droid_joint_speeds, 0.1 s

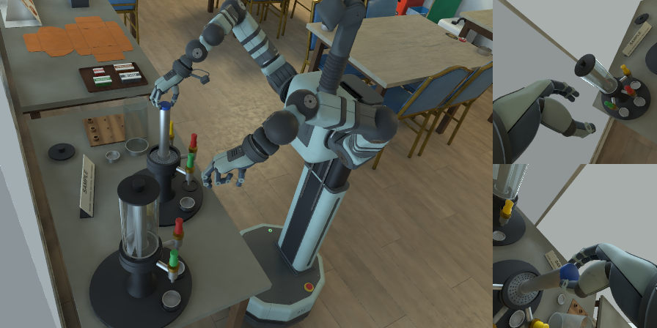R joints 144 39 58 104 65 -7 -26, 533 -204 1177, 2 0 -100, 100 0 2, 29, tips 12 19 104, 20 60 105, 4 62 105, -8 36 47. L joints 153 30 36 69 50 -46 -63, 570 275 1287, -1 0 -100, -93 37 1, 55, tips 13 -5 104, 20 -73 105, 6 -73 106, -8 -34 55. Torso joints 772. Base. Camera 929 827 1939, -45 -60 -66, -87 47 16

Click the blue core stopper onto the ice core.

[0.01, 0.01, 0.00, 0.02, 0.01, 0.00, 0.01, 0.82, -0.005, -0.030, 0.027, 0.000, 0.000, 0.000, -0.001, 0.017, 0.009, 0.000, 0.000, 0.000, 0.01, 0.01, 0.00, 0.02, 0.01, 0.01, 0.00, 0.31, 0.000, 0.000, 0.000, 0.000, 0.000, 0.000, 0.000, 0.000, 0.000, 0.000, 0.000, 0.000, 0.000, 0.000, 0.000, 0.00]
